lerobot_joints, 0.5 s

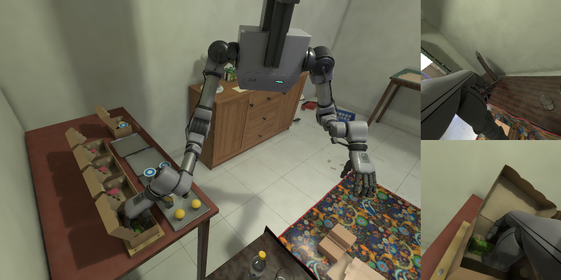R joints 28 11 57 -30 -60 67, 609 -476 845, 10 -10 -99, 50 -85 14, 16, tips 14 25 124, 22 68 125, 5 44 69, -11 41 61, -27 39 56. L joints -16 28 133 13 -67 20, 420 340 956, 18 0 -98, -98 0 -18, 96, tips 15 12 123, 26 -105 124, 5 -106 125, -16 -106 122, -40 -102 103. Torso joints 503. Base. Camera 1041 -210 1583, -81 -3 -59, -6 100 5
{"right_j1.pos": 27.7, "right_j2.pos": 11.1, "right_j3.pos": 56.6, "right_j4.pos": -29.8, "right_j5.pos": -59.7, "right_j6.pos": 66.6, "right_grip.pos": 16, "right_thumb_x.pos": 14.4, "right_thumb_y.pos": 25.4, "right_thumb_z.pos": 124.1, "right_index_x.pos": 22.4, "right_index_y.pos": 68.3, "right_index_z.pos": 125.5, "right_middle_x.pos": 5.0, "right_middle_y.pos": 43.6, "right_middle_z.pos": 69.3, "right_ring_x.pos": -11.5, "right_ring_y.pos": 41.1, "right_ring_z.pos": 61.2, "right_little_x.pos": -27.3, "right_little_y.pos": 38.7, "right_little_z.pos": 55.7, "left_j1.pos": -16.3, "left_j2.pos": 27.7, "left_j3.pos": 132.7, "left_j4.pos": 12.8, "left_j5.pos": -67.1, "left_j6.pos": 20.1, "left_grip.pos": 100, "left_thumb_x.pos": 15.0, "left_thumb_y.pos": 12.0, "left_thumb_z.pos": 123.1, "left_index_x.pos": 25.9, "left_index_y.pos": -105.4, "left_index_z.pos": 124.4, "left_middle_x.pos": 5.0, "left_middle_y.pos": -106.2, "left_middle_z.pos": 125.3, "left_ring_x.pos": -16.1, "left_ring_y.pos": -106.3, "left_ring_z.pos": 121.7, "left_little_x.pos": -39.7, "left_little_y.pos": -102.0, "left_little_z.pos": 103.2, "t1.pos": 502.9, "forward.pos": 0.0, "left.pos": 0.0, "turn_left.pos": 0.0}

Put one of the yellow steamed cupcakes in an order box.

{"right_j1.pos": 21.1, "right_j2.pos": 17.1, "right_j3.pos": 71.1, "right_j4.pos": -6.6, "right_j5.pos": -54.3, "right_j6.pos": 33.4, "right_grip.pos": 11, "right_thumb_x.pos": 15.4, "right_thumb_y.pos": 27.2, "right_thumb_z.pos": 123.5, "right_index_x.pos": 22.4, "right_index_y.pos": 65.7, "right_index_z.pos": 125.0, "right_middle_x.pos": 5.0, "right_middle_y.pos": 43.5, "right_middle_z.pos": 74.1, "right_ring_x.pos": -11.5, "right_ring_y.pos": 39.8, "right_ring_z.pos": 65.8, "right_little_x.pos": -27.3, "right_little_y.pos": 37.6, "right_little_z.pos": 58.8, "left_j1.pos": -16.2, "left_j2.pos": 27.6, "left_j3.pos": 132.7, "left_j4.pos": 12.8, "left_j5.pos": -67.2, "left_j6.pos": 20.0, "left_grip.pos": 100, "left_thumb_x.pos": 15.0, "left_thumb_y.pos": 12.0, "left_thumb_z.pos": 123.1, "left_index_x.pos": 25.9, "left_index_y.pos": -105.4, "left_index_z.pos": 124.4, "left_middle_x.pos": 5.0, "left_middle_y.pos": -106.2, "left_middle_z.pos": 125.3, "left_ring_x.pos": -16.1, "left_ring_y.pos": -106.3, "left_ring_z.pos": 121.7, "left_little_x.pos": -39.7, "left_little_y.pos": -102.0, "left_little_z.pos": 103.2, "t1.pos": 502.9, "forward.pos": 0.0, "left.pos": 0.0, "turn_left.pos": 0.0}
